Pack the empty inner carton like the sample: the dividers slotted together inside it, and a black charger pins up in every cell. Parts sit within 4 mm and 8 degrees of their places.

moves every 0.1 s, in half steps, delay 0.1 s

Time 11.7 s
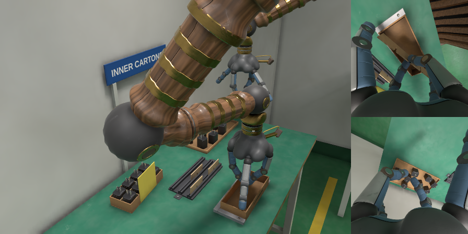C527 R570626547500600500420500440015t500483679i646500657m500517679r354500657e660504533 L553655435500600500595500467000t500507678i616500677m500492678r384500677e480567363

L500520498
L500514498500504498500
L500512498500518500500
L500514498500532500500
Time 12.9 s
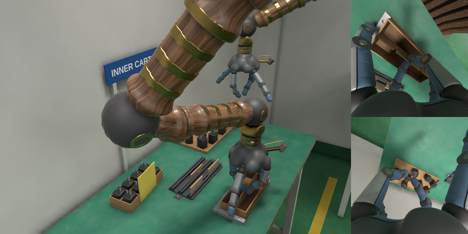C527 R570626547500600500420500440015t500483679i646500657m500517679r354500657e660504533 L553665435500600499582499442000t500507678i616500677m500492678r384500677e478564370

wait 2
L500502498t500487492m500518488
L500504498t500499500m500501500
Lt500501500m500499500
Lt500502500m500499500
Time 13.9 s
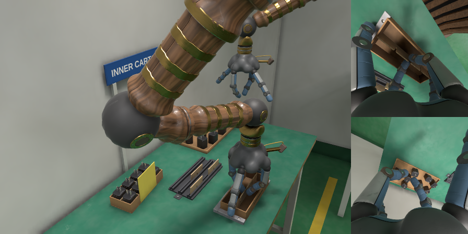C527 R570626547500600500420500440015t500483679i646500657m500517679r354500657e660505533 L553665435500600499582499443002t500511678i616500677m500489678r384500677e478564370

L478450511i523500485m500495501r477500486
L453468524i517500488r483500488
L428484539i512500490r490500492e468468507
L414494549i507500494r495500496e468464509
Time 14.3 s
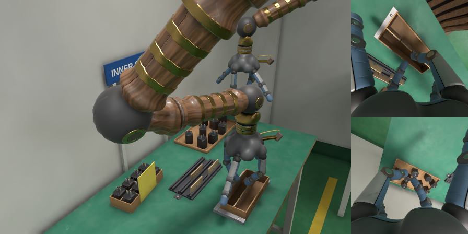C527 R570626547500600500420500440015t500483679i646500657m500517679r354500657e660504533 L548655438500600499582500442016t500518678i638500664m500482679r361500664e474561370

L406498552i504500497e472468507
L406498552502502500500i503500498r495500496e474470509
L408500553r496500497e478472511
L412504551e483476515
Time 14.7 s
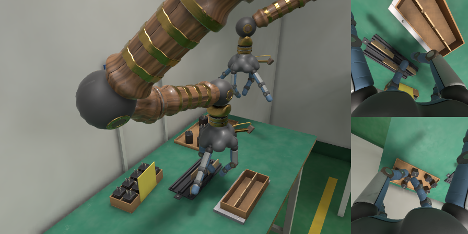C527 R570626547500600500420500440015t500483678i646500657m500517679r354500657e660504533 L528655450500600499581499442016t500518678i646500658m500482679r356500660e467553372

L431514537e493486516
L453522524e500498512
L478516511e504502508
hold
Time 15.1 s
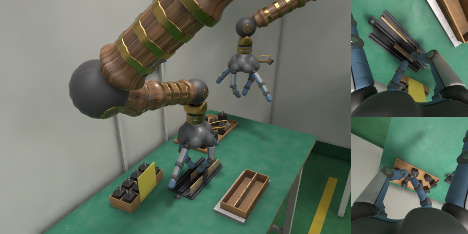C527 R570626547500600500420500440015t500483679i646500657m500517679r354500657e660504533 L513658459500600499581499442016t500518678i646500657m500482679r354500658e465550374

hold
hold
L500514498t500498500m500502500
L498526498t500496500m500504500
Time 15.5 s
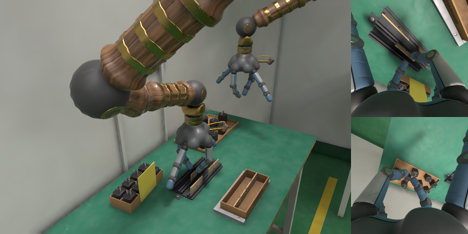C527 R570626547500600500420500440015t500483679i646500657m500517679r354500657e660504533 L512658460500600500581500442016t500518678i646500657m500482679r354500658e465550374

L500526498m500505500
L500518498t500496500m500505500
Lt500496500m500505500
Lt500496500m500505500
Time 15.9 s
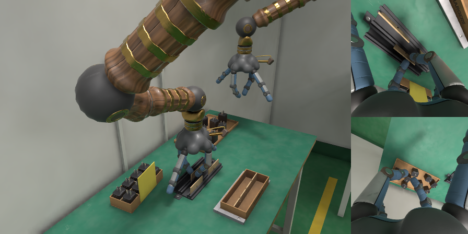C527 R570626547500600500420500440015t500483679i646500657m500517679r354500657e660504533 L512664460500600500581500442007t500514678i646500657m500487679r354500658e467552374

Lt500496500m500505500
L500494498t500496500m500505499
L500468498t500496498i499500501m500507496r501500501
L502444496500502500500t500489492i496500503m500519487r506500505e480476501
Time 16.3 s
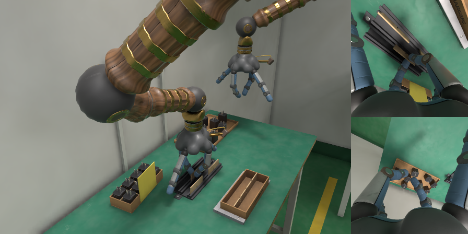C527 R570626547500600500420500440015t500483679i646500657m500517679r354500657e660504533 L512664460500600500581500442000t500510679i646500657m500490680r354500658e467552374

L508448492500514500500t500481486i492500506m500529478r508500506e476470507
L517464487500528500500t500480486i492500506m500530477r508500506e481472513
L531480477500534500500t500480486i492500506r508500506e487478516
L543488472500536500500i492500506r508500506
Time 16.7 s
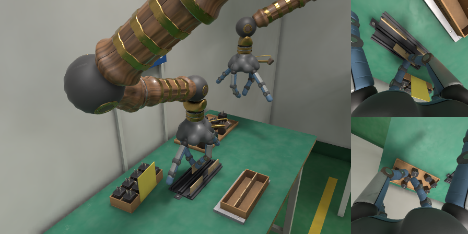C527 R570626547500600500420500440015t500483679i646500657m500517679r354500657e660504533 L514654458500600500574500433000t500509678i639500663m500493678r362500663e462547375

L551494468498538498500i492500505r508500505
L549496468498538500500i492500505r508500505
L549500466500538500500i492500505r508500505
L551500466500536498500i492500505r508500505e499490524
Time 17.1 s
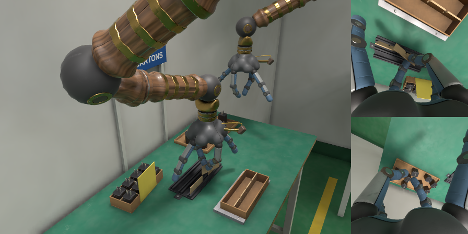C527 R570626547500600500420500440015t500483679i646500657m500517679r354500657e660504533 L524652452500600500553500415000t500509678i630500669m500493678r371500670e461544378

L551498466500536498500i491500505r509500505
L549498466498536500500i492500504r508500504
L549500466498538500500
L549500466500538500500i496500502m500529478r504500501
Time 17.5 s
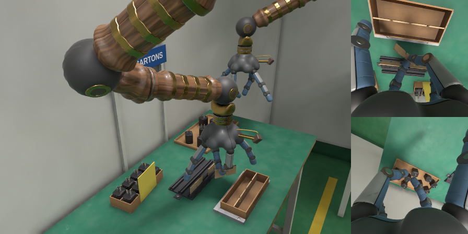C527 R570626547500600500420500440015t500483679i646500657m500517679r354500657e660504533 L535652445500600500527500404000t500509678i620500675m500493678r381500676e461542383

L549500466500536500500e509492534
L547504468500536498500e511492538
L537512475500536498500
L523516483500534500500
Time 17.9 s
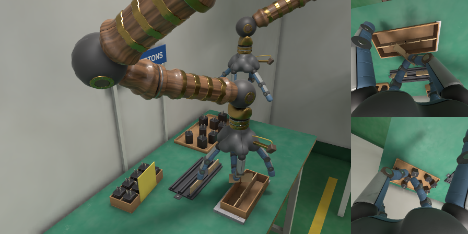C527 R570626547500600500420500440015t500483678i646500657m500517679r354500657e660504533 L546653438500600500498500400000t500509678i616500677m500493678r385500677e463541390

L510510490500522500500
hold
hold
hold
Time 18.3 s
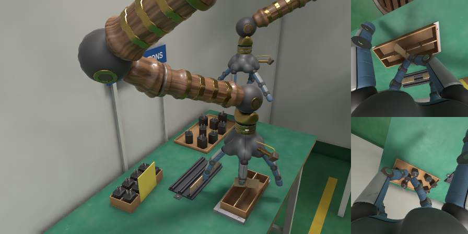C527 R570626547500600500420500440015t500483679i646500657m500517679r354500657e660504533 L549655436500600500481500402000t500509678i616500677m500493678r385500677e465540394

L500508496
L502518498
L502516498502504500500
L500506500502510500500
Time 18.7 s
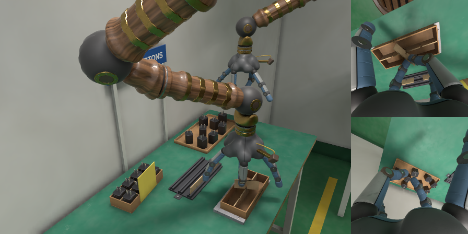C527 R570626547500600500420500440015t500483678i646500657m500517679r354500657e660504533 L549657436500600500482500402000t500509678i616500677m500493678r385500677e465541394

L500504500500520500500
L500508502500530500500
L502510504500536500500e506476540
L504512502500536500500e508476542
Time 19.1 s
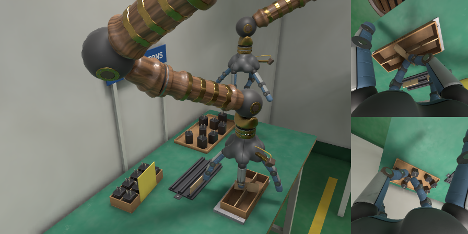C527 R570626547500600500420500440015t500483679i646500657m500517679r354500657e660504533 L549659437500600500467500406000t500509678i616500677m500493678r385500677e466539398

L502516502500534500500e511480538
L502518500500530500500
L502516500500518498500
L500512498
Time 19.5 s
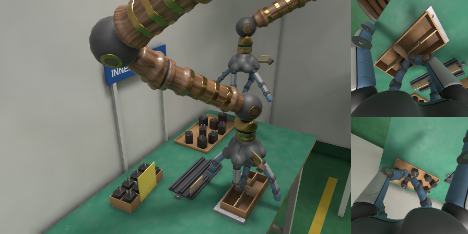C527 R570626547500600500420500440015t500483678i646500657m500517679r354500657e660504533 L550662438500600500444500417000t500509678i616500677m500493678r385500677e468535406

L498508496
hold
hold
hold
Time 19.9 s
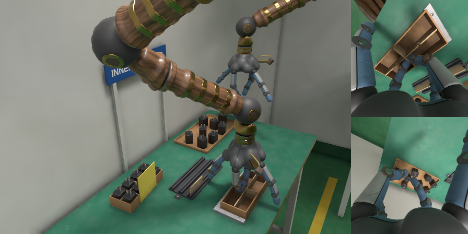C527 R570626547500600500420500440015t500483679i646500657m500517679r354500657e660504533 L550665438501600500442500419000t500509678i616500677m500493678r385500677e469536406

L500502498t500490494m500515491
L500504498t500499500m500501500
Lt500501500m500499500
Lt500501500m500499500
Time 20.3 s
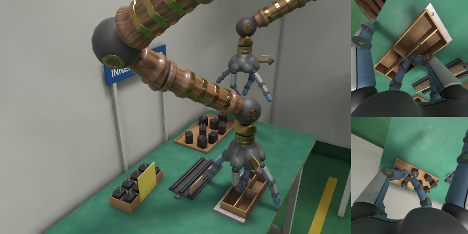C527 R570626547500600500420500440015t500483679i646500657m500517679r354500657e660504533 L550665438501600500442500419000t500509678i616500677m500492679r385500677e469536406

Lt500502499m500498499
L500494496t500503499i502500499m500497499r498500499
L500468498t500508500i515500492m500492500r486500493
L498448498502496500500i517500491r483500491
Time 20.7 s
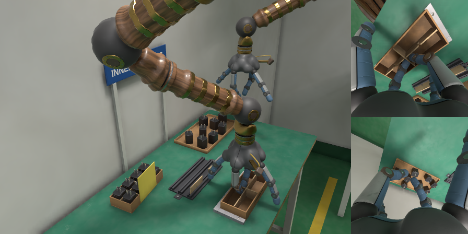C527 R570626547500600500420500440015t500483679i646500657m500517679r354500657e660504533 L550665438501600500442500419003t500512678i616500677m500490678r385500677e469536406

L492454500502482500500t500503501i517500490r479500488
L488472502500468500500t500500501i515500489r486500491e483498475
L480484503500464500500i512500490r488500491e483504469
L474490505500464498500i509500492r492500493e481506461
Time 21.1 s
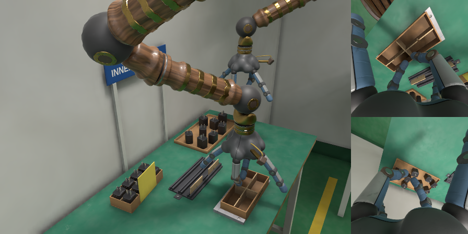C527 R570626547500600500420500440015t500483679i646500657m500517679r354500657e660504533 L548656439501600501453501412015t500518679i636500666m500483679r363500665e465533403

L470494507502462498500r494500495e482508457
L468496507502462500500i503500498
L466498507500464498500
L466498509500464498500
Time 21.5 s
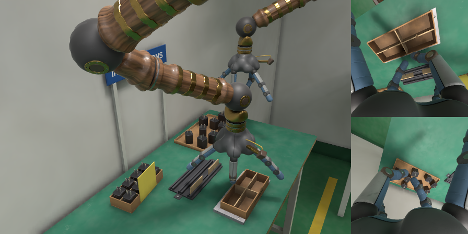C527 R570626547500600500420500440015t500483679i646500657m500517679r354500657e661504533 L542654440502600502480502402015t500517679i645500658m500482679r354500658e461535393

L466500509502464498500
L468500507502464500500
L466500509502464500500
L468500509500464498500e495510466
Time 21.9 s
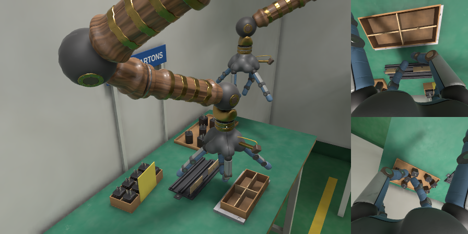C527 R570626547500600500420500440015t500483679i646500657m500517679r354500657e661504533 L535654443502600503508502400015t500517679i646500658m500482679r354500658e459538383

L468500509500464498500e497508468
L468498509502464498500e499512466
L466498509502462498500e501514466
L466500507500464498500
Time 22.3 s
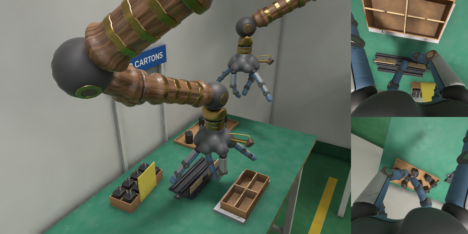C527 R570626547500600500420500440015t500483679i646500657m500517679r354500657e660504533 L527654445503600504535502406015t500517679i646500658m500482679r354500658e458541375

L468502507500464498500
L470504509500464498500
L470508507500464498500
L474512505500464498500
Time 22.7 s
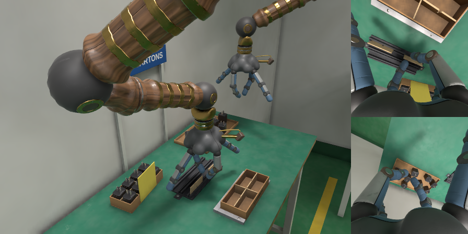C527 R570626547500600500420500440015t500483679i646500657m500517679r354500657e660504533 L520655448504600504560501420015t500517679i646500658m500482679r354500658e459545367

L482514503500464498500
L490516502500466498500e517524483
L494510500502480500500
hold
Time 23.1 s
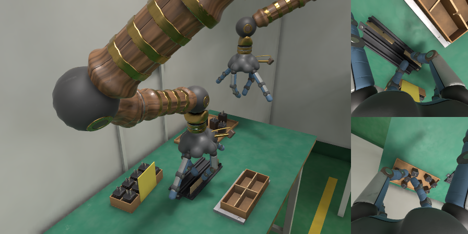C527 R570626547500600500420500440015t500483679i646500657m500517679r354500657e660504533 L515658449505600505580499440015t500517679i646500658m500482679r354500658e463550362

hold
L502514498500500500500t500497500m500502500
L500526498t500495500m500505500
L500524498t500495500
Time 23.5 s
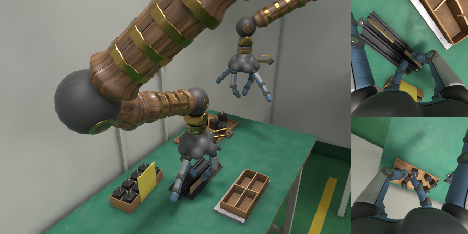C527 R570626547500600500420500440015t500483678i646500657m500517679r354500657e660504533 L515660449504600506581500442015t500517679i646500658m500483679r354500658e463551361

L500516498t500495500m500505500
L502508498t500495500m500505500
Lt500495500m500505500
Lt500496500m500506500
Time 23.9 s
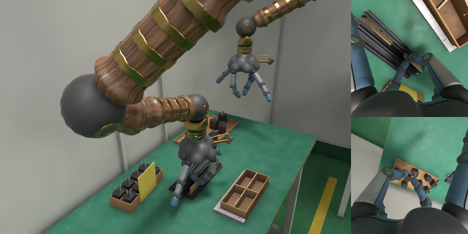C527 R570626547500600500420500440015t500483679i646500657m500517679r354500657e660504533 L515664449505600505581500442002t500510679i646500658m500488679r354500658e465553361

L500494498t500496497m500507496
L500470498t500488491i497500503m500518487r506500505
L502446496500502500500t500480485i493500506m500528478r507500506e482476503
L508448492500514500500t500478485i491500507m500530477r508500506
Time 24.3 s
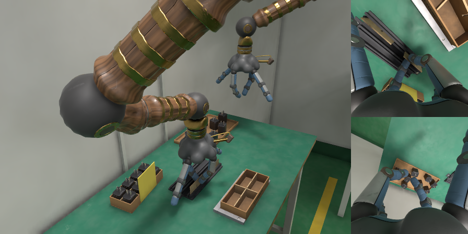C527 R570626547500600500420500440015t500483679i646500657m500517679r354500657e660504533 L515661449504600506581500442000t500508679i645500658m500491679r355500659e464552361

L515464487500526500500t500480486i492500506r508500506
L529478479500534500500i492500506r508500506
L539486471500538500500i492500505r508500505
L545494466498538500500i492500505r508500505
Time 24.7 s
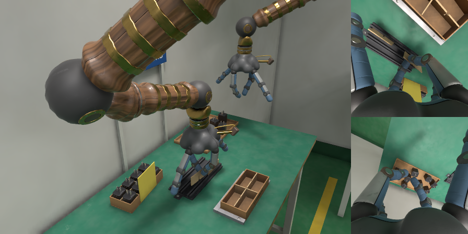C527 R570626547500600500420500440015t500483679i646500657m500517679r354500657e660504533 L519653447505600505570500429000t500507678i635500666m500491678r365500666e460546362

L547498466498536500500i492500505r508500505e491484530
L549500466500538500500i492500505r508500505
L545500466500538500500i491500505r509500505
L547498466500536500500
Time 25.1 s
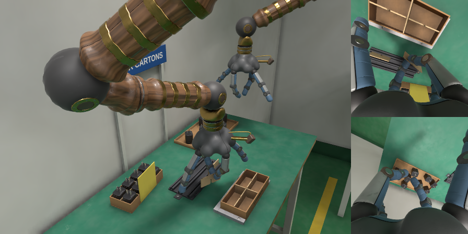C527 R570626547500600500420500440015t500483679i646500657m500517679r354500657e660504533 L529652439506600503546500411000t500507678i625500673m500491678r375500673e458543368

L547500466500536500500r506500503
L547500466498538498500i497500501r504500502
L547498466498538498500e502488544
L547500466500538500500i497500501e506490546
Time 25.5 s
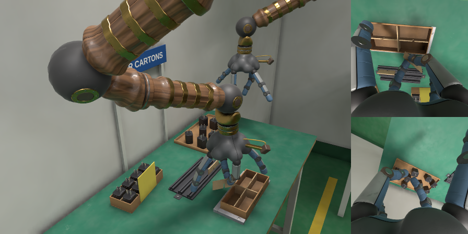C527 R570626547500600500420500440015t500483678i646500657m500517679r354500657e660504533 L539652432507600501519500402000t500507678i619500676m500491678r383500677e458541374

L543506470500536500500
L535512475498536500500
L525514481500534500500
L510510488500520498500
